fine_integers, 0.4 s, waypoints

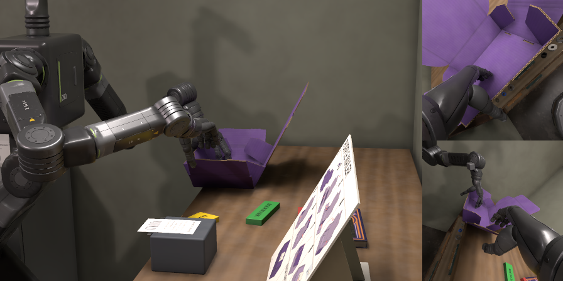R 449 -109 982, 11 42 -90, 23 87 43, 59, tips 15 10 124, 21 84 125, 4 84 125, -13 85 121, -27 84 111. L 421 197 873, -10 3 -99, -95 28 11, 96, tips 15 12 123, 21 -104 125, 4 -107 125, -13 -107 122, -29 -104 102. Base. Camera 729 -1749 1398, -14 96 -22, 99 14 -2
44916,-10871,98215,3908,29796,6790,5931,1530,1005,12445,2124,8429,12540,400,8442,12523,-1261,8488,12135,-2701,8396,11063,42067,19692,87337,18400,-24652,-1383,9600,1498,1242,12294,2122,-10438,12468,370,-10712,12493,-1255,-10697,12203,-2854,-10432,10199,0,0,0

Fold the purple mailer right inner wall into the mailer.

44663,-14685,92851,3638,29531,7823,6024,1511,973,12444,2123,8358,12534,418,8515,12517,-1264,8533,12135,-2791,8697,10876,41742,19681,86864,18251,-24514,-1699,9600,1489,1163,12327,2118,-10537,12474,408,-10136,12627,-1249,-10696,12205,-2850,-10436,10195,-3,2,-2
